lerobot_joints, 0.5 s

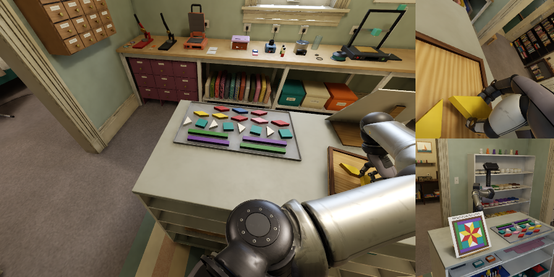R joints 68 136 78 67 91 99 -43, -148 -616 62, 0 0 -100, -87 50 0, 30, tips 13 18 104, 20 60 105, 5 60 105, -8 36 46. Torso joints 782. Base. Head -50 47. Camera 96 -63 555, 44 -52 -73, -77 -64 0
{"j1.pos": 67.9, "j2.pos": 136.3, "j3.pos": 77.7, "j4.pos": 67.3, "j5.pos": 90.7, "j6.pos": 99.0, "j7.pos": -42.7, "grip.pos": 37, "thumb_x.pos": 13.0, "thumb_y.pos": 17.9, "thumb_z.pos": 104.4, "index_x.pos": 19.7, "index_y.pos": 60.2, "index_z.pos": 105.1, "middle_x.pos": 5.4, "middle_y.pos": 60.3, "middle_z.pos": 105.0, "ring_x.pos": -8.2, "ring_y.pos": 36.1, "ring_z.pos": 46.4, "t1.pos": 781.7, "forward.pos": 0.0, "left.pos": 0.0, "turn_left.pos": 0.0, "pan.pos": -50.1, "tilt.pos": 47.0}

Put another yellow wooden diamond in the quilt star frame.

{"j1.pos": 67.9, "j2.pos": 136.3, "j3.pos": 77.7, "j4.pos": 67.3, "j5.pos": 90.7, "j6.pos": 99.0, "j7.pos": -42.8, "grip.pos": 18, "thumb_x.pos": 13.9, "thumb_y.pos": 31.4, "thumb_z.pos": 101.7, "index_x.pos": 19.0, "index_y.pos": 53.4, "index_z.pos": 103.8, "middle_x.pos": 5.0, "middle_y.pos": 52.9, "middle_z.pos": 103.0, "ring_x.pos": -8.2, "ring_y.pos": 35.6, "ring_z.pos": 46.7, "t1.pos": 781.7, "forward.pos": -0.2, "left.pos": 0.3, "turn_left.pos": -0.7, "pan.pos": -50.1, "tilt.pos": 47.0}
